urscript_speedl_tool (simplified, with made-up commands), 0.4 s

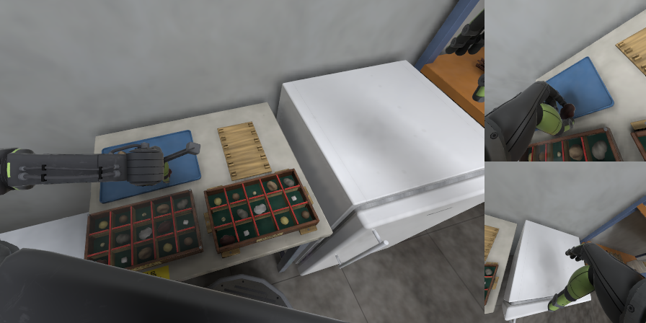R 345 217 316, 0 100 0, 20 0 98, 96, tips 15 -12 123, 21 106 124, 4 106 125, -13 107 122, -28 104 102. L -222 573 340, 0 100 0, 47 0 -88, 11, tips 15 -28 124, 15 -64 125, 7 -44 70, -10 -41 63, -21 -39 57. Base. Head 12 56. Camera 659, 0 83 56, 100 0 0

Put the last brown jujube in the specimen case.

right: speedl(in_tool([-0.001, 0.000, 0.000, 0.00, 0.00, 0.00]), a=5)
right: rq_move(0)
right: set_thumb([0.000, 0.000, 0.000])
right: set_index([0.000, 0.000, 0.000])
right: set_middle([0.000, 0.000, 0.000])
right: set_ring([0.000, 0.000, 0.000])
right: set_little([0.000, 0.000, 0.000])
left: speedl(in_tool([0.185, 0.138, 0.000, 0.00, 0.00, 0.67]), a=5)
left: rq_move(255)
left: set_thumb([0.000, 0.000, 0.000])
left: set_index([0.000, 0.000, 0.000])
left: set_middle([0.000, 0.000, 0.000])
left: set_ring([0.000, 0.000, 0.000])
left: set_little([0.000, 0.000, 0.000])
set_base([0.000, 0.000, 0.000])
set_head([0.00, 0.00])
